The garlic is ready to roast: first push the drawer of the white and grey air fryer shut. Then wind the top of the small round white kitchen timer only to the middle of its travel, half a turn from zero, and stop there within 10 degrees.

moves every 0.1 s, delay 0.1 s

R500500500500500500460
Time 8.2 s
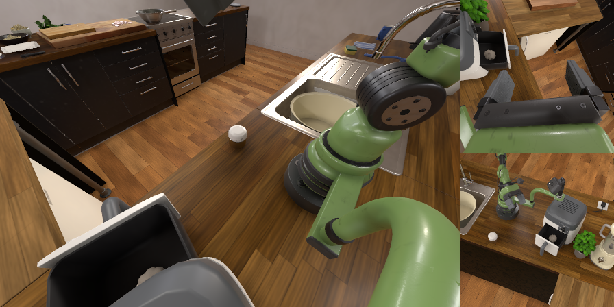C550 R482498302421558482451457576094

R496504499500498499460
R489511498501495497460
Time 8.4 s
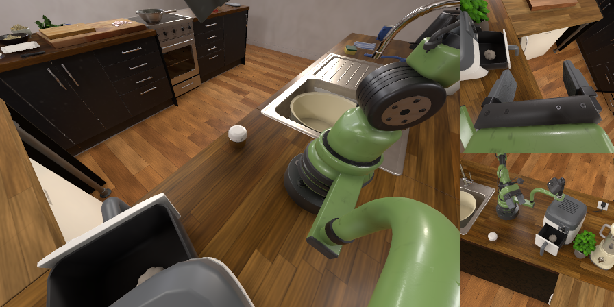C550 R481498302421558482451457576063

R480521496501492494460
R472530495501488492460
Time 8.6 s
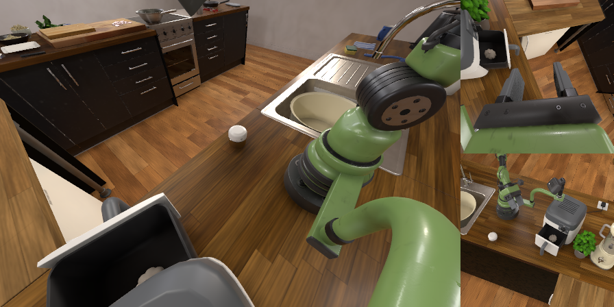C550 R479501301423560480447458574033

R466538493501485491467
R461544492502482491500
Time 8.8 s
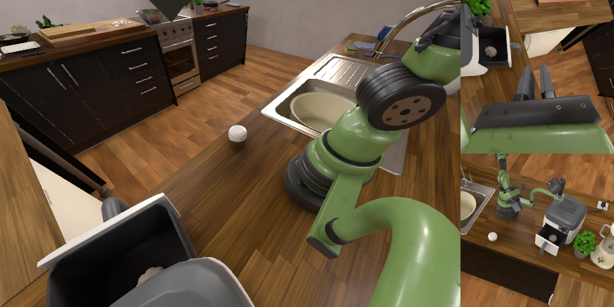C550 R474506300428564475440460570000

R458550491502481491500
R456554491502479491500
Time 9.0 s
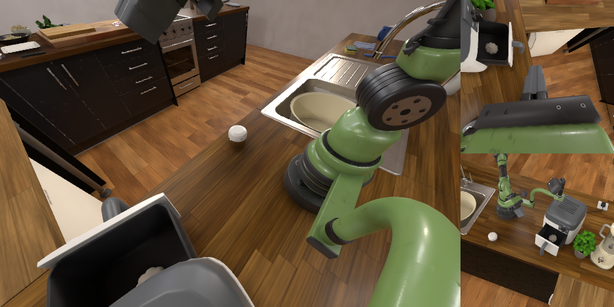C550 R468513299434568469432463563000

R456558491501478492500
R456561490501477494500
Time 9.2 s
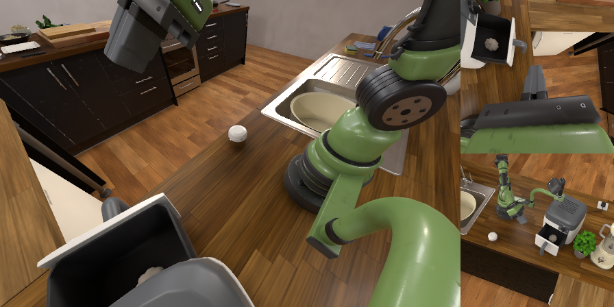C550 R461522298441571462423466554000

R457563489500477495500
R459564489500477497500
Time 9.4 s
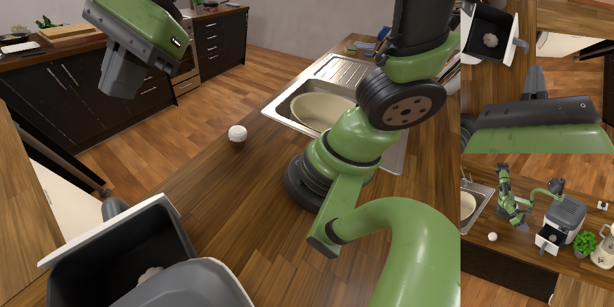C550 R454531296449573455416468545000

R461564489500478498500
R464564489500479500500
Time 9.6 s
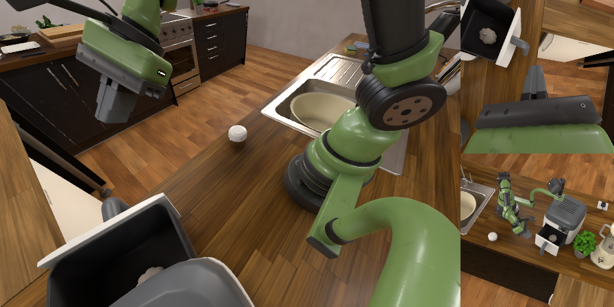C550 R448541295456574450411470534000

R467563489499480501500
R470562489499481502500
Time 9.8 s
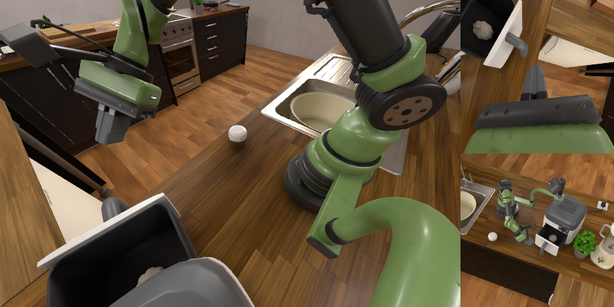C550 R443550293461574445408470524000

R474559489499483503500
R477555488499485504500
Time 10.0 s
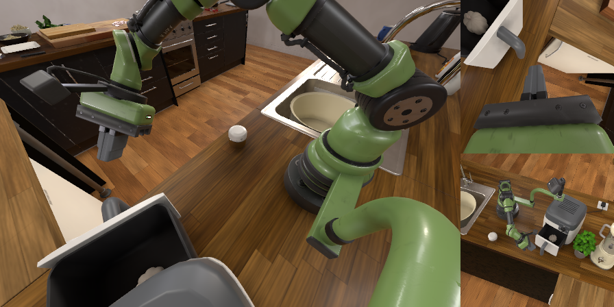C550 R438560291466573441406469516000

R482548489499487504500
R487541489499489504500
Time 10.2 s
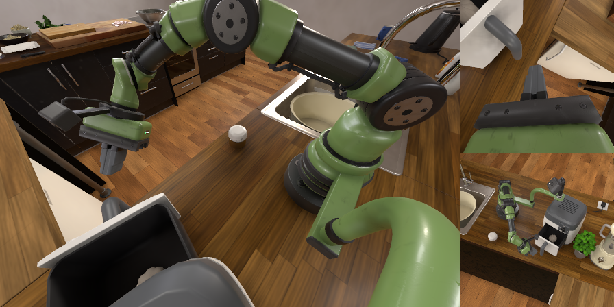C550 R435568289469572438406467509000

R493529491
R498517492499496502500
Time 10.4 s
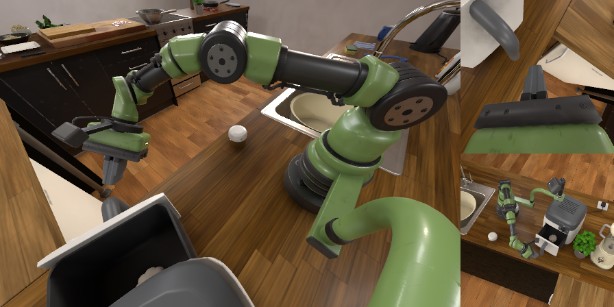C550 R434573288471571436406466504000

R501508494
hold
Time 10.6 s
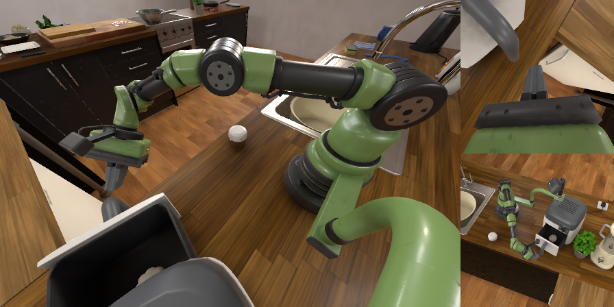C550 R434575287472571435406465503000

hold
hold
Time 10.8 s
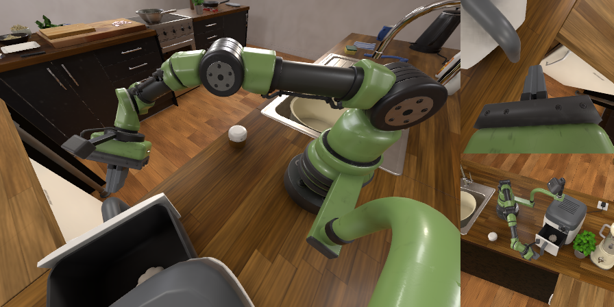C550 R434575286472571435406465503000

hold
R502501495
R505502489
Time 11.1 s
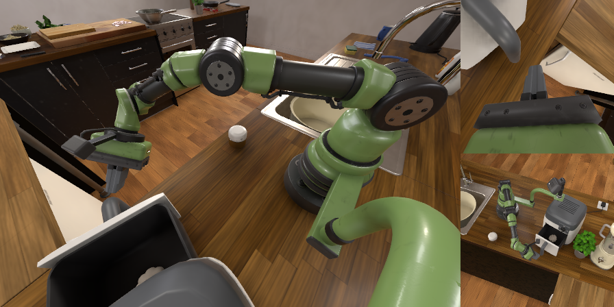C550 R434575286472571435406465503000

R510502483
R514502479
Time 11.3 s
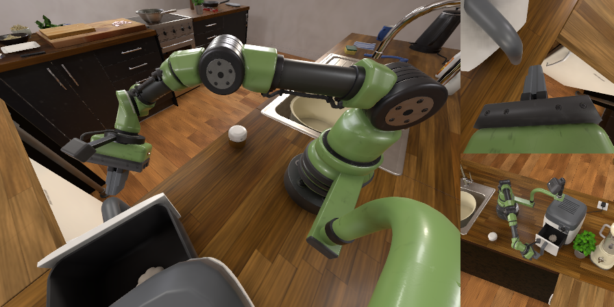C550 R435576284472570435406465503000

R518501474
R522500470
